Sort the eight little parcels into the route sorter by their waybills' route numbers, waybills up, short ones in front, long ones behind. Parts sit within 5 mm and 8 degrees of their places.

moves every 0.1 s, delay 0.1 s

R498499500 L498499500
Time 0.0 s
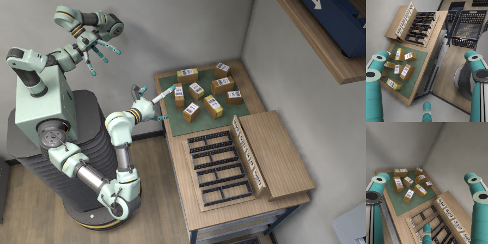C556 R478707418552535578582504443142t500418647i571541647m429541647e448735322 L413712475560572464449500414142t500582647i571459647m429459647e410712540

B500500496
B501499485
B502498469
B503497454
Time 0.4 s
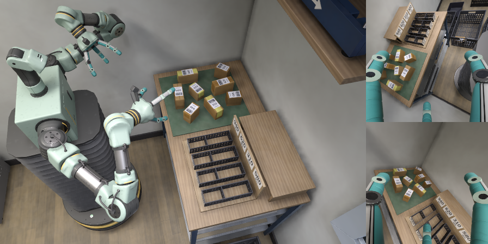C556 R478707413555535576580504440142t500418647i571541647m429541647e444735317 L415712472558572462445500416142t500582647i571459647m429459647e415712537

R500499498 L500499498 B504496442
B505495433
B505494427
B505494424
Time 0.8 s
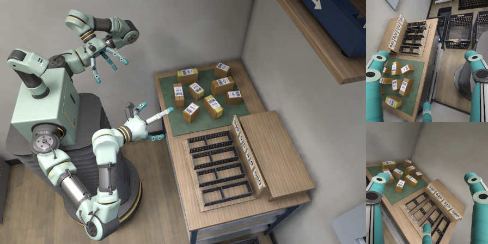C556 R476707387568535564567505426142t500418647i571541647m429541647e425735300 L426712458550572452431500428142t500582647i571459647m429459647e437712522

B505494425
R498498501 B505495429
B504496438
B503497449
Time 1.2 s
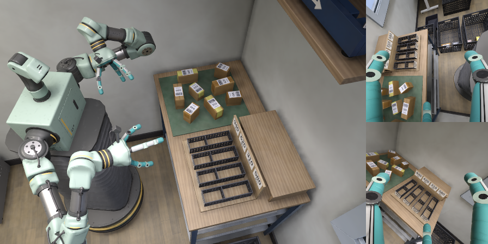C556 R469707361580535550551505414142t500418647i571541647m429541647e401735286 L433712440539572443418500443142t500582647i571459647m429459647e457712501

B502497463
B502498478
B501499490
B501500487
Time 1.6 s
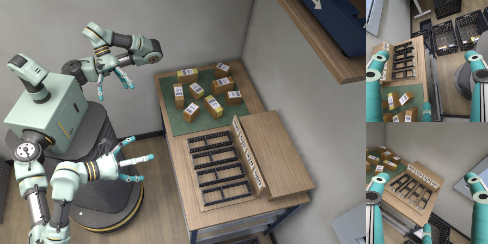C556 R464707351583535543545505411142t500418647i571541647m429541647e392735282 L435712433535572440414500449142t500582647i571459647m429459647e463712492

B502500474
B504499458
B506498445
B507498435
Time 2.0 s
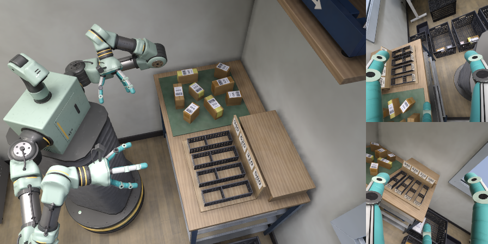C556 R458707340587535534535504406142t500418647i571541647m429541647e378735278 L437712424528572436409500459142t500582647i571459647m429459647e472712479

B507498427
B507497424
B507497425
B507498429
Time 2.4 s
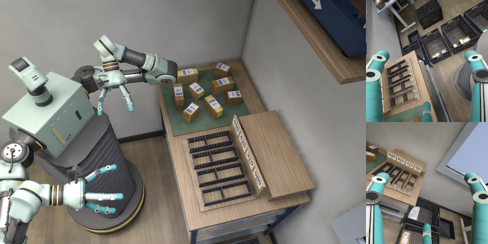C556 R441707318593535515514505401142t500418647i571541647m429541647e350735275 L439712404514572432402500479142t500582647i571459647m429459647e484712452

B506498436
B505498447
B503498460
B502499475
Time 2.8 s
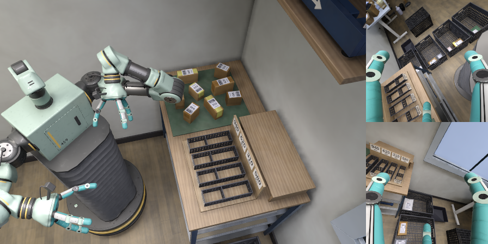C556 R426707304594535500499505400142t500418647i571541647m429541647e329735276 L437712390504572431400500495142t500582647i571459647m429459647e489712430

hold
hold
hold
hold
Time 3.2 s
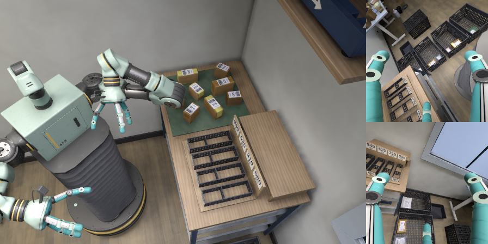C556 R424707303594535499497504400142t500418647i571541647m429541647e327735276 L437712389502572430400500496142t500582647i571459647m429459647e490712427

hold
hold
L498496504500500502500t500494500i495503500m505503500
L498493508501501504500t500488500i489506500m511506500
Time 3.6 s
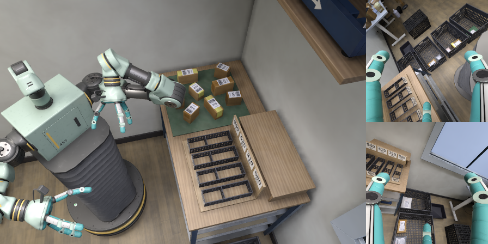C556 R424707303594535499497505400142t500418647i571541647m429541647e327735276 L437712389502572431400500496142t500580647i569460647m431460647e490712427

L497487516502501508500t500489500i490506500m510506500e503500509
L496481523503502512500t500495501i498501501m502501501e503497515
L496475532504503517500t500490502i485508503m515508503e504498519
L495470539505505520500t500501499i498501499m502501499e505499521
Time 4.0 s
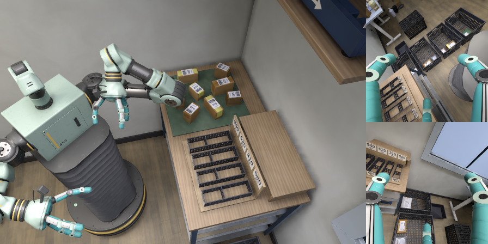C556 R424707303594535499497505400142t500418647i571541647m429541647e327735276 L436707394493573433401489498120t500568648i559466648m441466648e490711431

L495468545506508522500t500501498e506503523
L496468549506509523500t500500499i500500499m500500499e505503526
L497469552506511523500t500485501i483510500m517510500e506507531
L498471555506512522500t500499500i502499500m498499500e506508538
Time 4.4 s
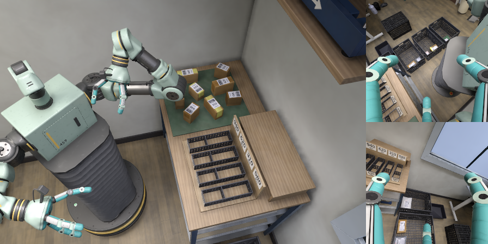C556 R424707303594535499497505400142t500418647i571541647m429541647e327735276 L434698409470573439406465505106t500563647i552470648m448470648e492711438

L500472558506514521500t500504499e506512547
L502474561506516520500e504512545
L504476564506518519500i504498499m496498499e503515536
L507479567506519518500t500501500e502515524
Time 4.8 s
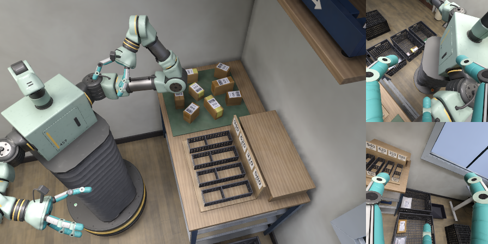C556 R424707303594535499497504400142t500418647i571541647m429541647e327735276 L434690427445567450418445516118t500567646i558466647m442466647e493713451

L511483569505520517500
L514486570505521515500
L517490570504522514500
L520493571504523512500e501513505
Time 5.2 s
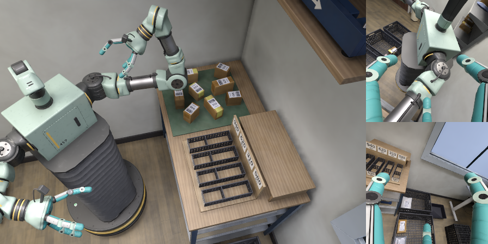C556 R424707303594535499497505400142t500418647i571541647m429541647e327735276 L437684449425557467434431529119t500568646i558466647m442466647e493718457

L523497571503523511500e501512498
L526500570503524509500e501510497
L529504568502524508500e500512499
L531507566502524507500e501510495
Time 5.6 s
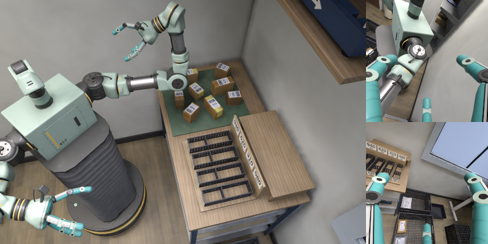C556 R424707303594535499497504400142t500418647i571541647m429541647e327735276 L445684471413548488452423541119t500568646i558466647m442466647e493721458

L533511565502524506500e501506490
L535513563501524505500e501504485
L537518561501524504500e501504484
L540521558500524503500e501503487
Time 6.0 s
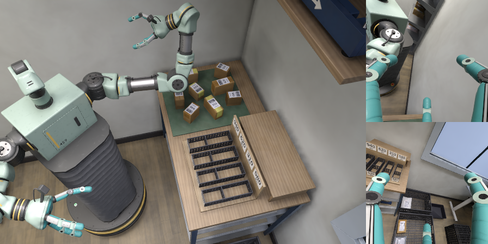C556 R424707303594535499497504400142t500418647i571541647m429541647e327735276 L455687492410542510469420551119t500568646i558466647m442466647e494723456

L542524555500524502500e501504490
L543527553499523501500e500509496
L544529551499523500500e501509500
L545531549499523500500
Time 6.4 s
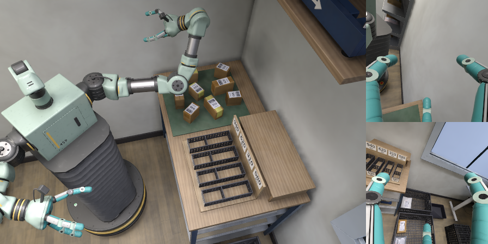C556 R425707303594535499497504400142t500418647i571541647m429541647e327735276 L469695510414540532484420557119t500568646i558466647m442466647e494725455

L546533546499523499500
L547535543498522499500
L547537541498522498500
L548539539498522498500e498518516
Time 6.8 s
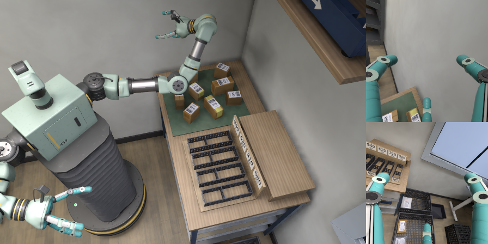C556 R425707303594535499497504400142t500418647i571541647m429541647e327735276 L484706525424541550498421561119t500568646i558466647m442466647e493731461

L548541537498522497500e497518512
L549542534497522496500e496518515
L549544531497521496500e495519518
L549544529497521495500
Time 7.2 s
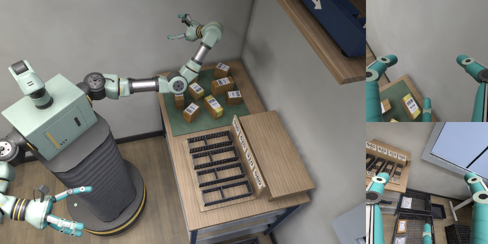C556 R425707304594535499497504400142t500418647i571541647m429541647e327735276 L500719537438544565510423562119t500568646i558466647m442466647e492736466

L548546527497521495500
L548547526497521494500
L548548524497521493500
L549549522497521493500
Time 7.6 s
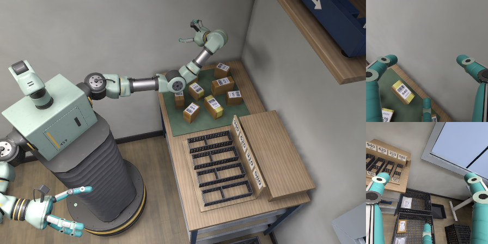C556 R425707304594535499497504400142t500418647i571541647m429541647e327735276 L516734546455549575520424562119t500568646i558466647m442466647e489742474

L548549519497521492500
L548550518497521491500
L547551516497521490500
L547551515497521490500
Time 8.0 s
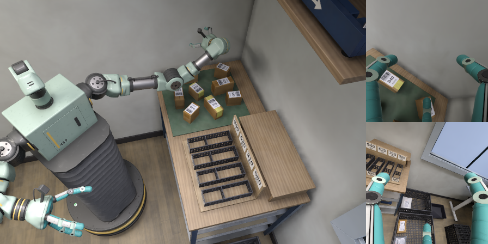C556 R425707304594535499497504400142t500418647i571541647m429541647e327735276 L531750552476554581527424559119t500568646i559466647m442466647e486747481

L546551514497521489500
L545550513497521488500
L542548512497520487500
L540546510497520487500
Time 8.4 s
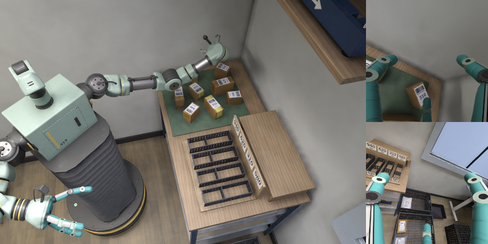C556 R425707304594535499497504400142t500418647i571541647m429541647e327735276 L546767557500558582531423555119t500568646i559466647m442466647e484752484

L537543508498520486500
L534540507498519486500
L531537506498518487500
L527533505498517488500
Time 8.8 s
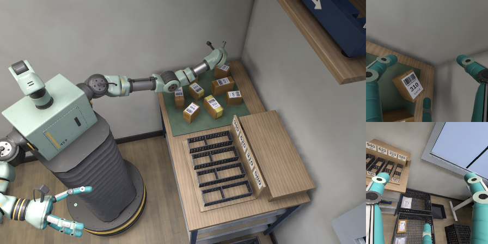C556 R425707304594535499497504400142t500418647i571541647m429541647e327735276 L558780560524558578531420551119t500568646i559466647m442466647e481757485

L521528503498515489500
L516522501498513491500
L510515500499509493500
L506509500499506496500
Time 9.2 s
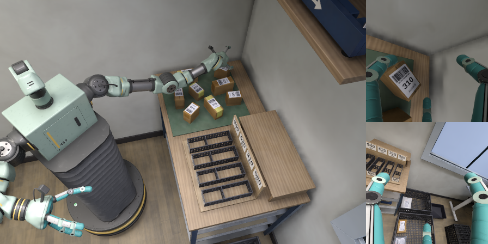C556 R425707304594535499497504400142t500418647i571541647m429541647e327735276 L565788561540557572530418548119t500568646i559466647m442466647e479761486

L502504500500504497500
L500501500
hold
hold
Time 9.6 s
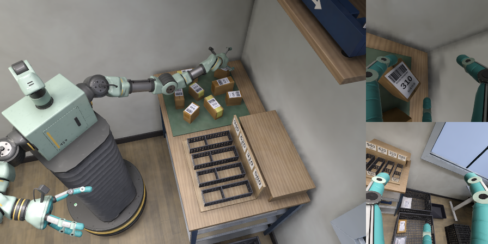C556 R425707304594535499497504400142t500418647i571541647m429541647e327735276 L566790561544556570530417547119t500568646i559466647m442466647e478762486

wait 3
L497497499
L497496499
hold
hold
